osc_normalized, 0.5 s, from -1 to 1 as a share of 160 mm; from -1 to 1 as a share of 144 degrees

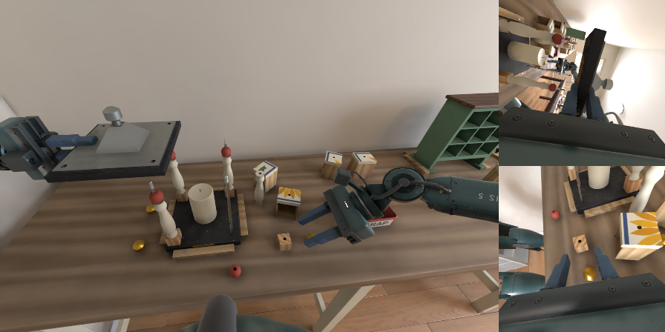R 358 -173 55, 6 74 -67, 100 -7 1, 46. L 463 246 249, -1 -100 -1, 0 -1 100, 16. Base. Head -7 39. Camera 114 -10 457, 77 -9 -63, -12 -99 0

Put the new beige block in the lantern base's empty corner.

[-0.022, 0.050, -0.007, -0.001, 0.000, -0.004, 0.17, 0.000, 0.000, 0.000, 0.000, 0.000, 0.000, 0.79, 0.000, 0.000, 0.000, 0.000, 0.000]
